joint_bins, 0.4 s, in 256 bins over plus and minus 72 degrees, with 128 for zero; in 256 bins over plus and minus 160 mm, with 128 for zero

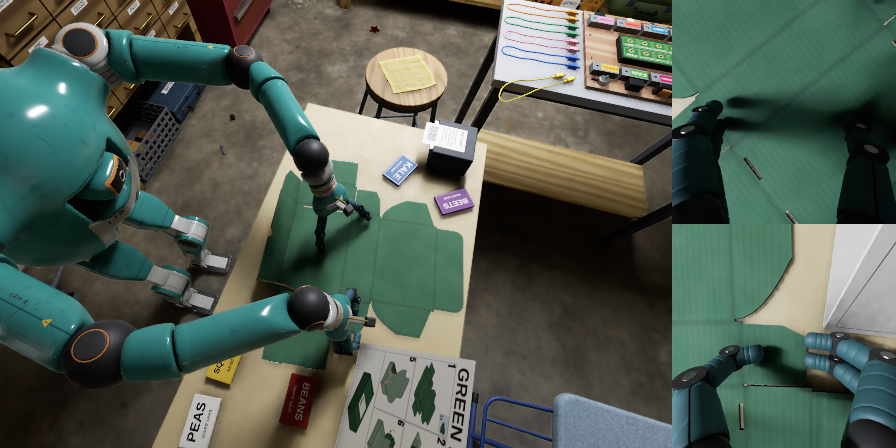R joints 108 43 -86 51 -90 57 -58, 751 -166 7, 38 10 -92, 6 -100 -8, 40, tips 0 -29 129, 12 27 130, -12 28 130. L joints 100 42 -66 73 -107 65 -76, 682 48 20, 36 -25 -90, -63 -78 -3, 126, tips 0 75 146, 12 -74 147, -12 -74 147. Torso joints 386. Base. Camera 724 -275 769, -8 41 -91, 98 19 0

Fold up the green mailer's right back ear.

130 128 129 129 129 130 128 81 128 128 128 128 128 128 128 128 128 128 128 128 128 128 128 128 236 128 128 128 128 128 128 128 127 127 128 128 128 128
